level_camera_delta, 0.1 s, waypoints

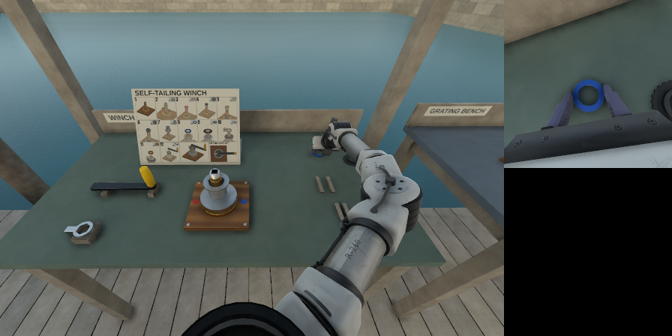R 301 555 716, 2 82 57, 100 1 -5, 56. Base. Camera 571, 0 68 74, 100 0 0

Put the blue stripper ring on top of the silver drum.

R500502500500500499491 B500500500
